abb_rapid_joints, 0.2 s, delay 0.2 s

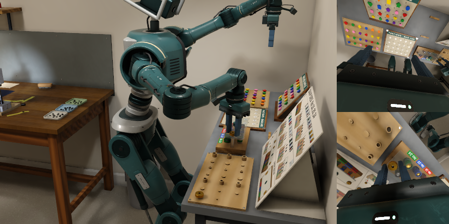R joints 76 55 -78 119 -97 95 11, 392 -212 81, 0 0 -100, -80 60 0, 31. L joints 114 36 -83 74 -76 115 -137, 501 226 343, 0 0 -100, 0 -100 0, 110. Torso joints 394. Base. Camera 500 -1527 655, -25 90 -36, 97 26 -1
T_ROB_R: MoveAbsJ [76.5,54.6,-78.3,119.2,-96.6,94.5,10.5], vmax, fine, tool0;
T_ROB_R: g_MoveTo 30.8;
T_ROB_L: MoveAbsJ [114.0,35.9,-83.2,74.3,-75.8,114.9,-137.3], vmax, fine, tool0;
T_ROB_L: g_MoveTo 110.0;
Set_torso [394.1];
Set_base [0.0,0.0,0.0];

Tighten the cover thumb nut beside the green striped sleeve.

T_ROB_R: MoveAbsJ [78.3,54.9,-80.6,119.5,-96.2,93.2,-41.0], vmax, fine, tool0;
Set_base [-0.1,-0.1,0.0];
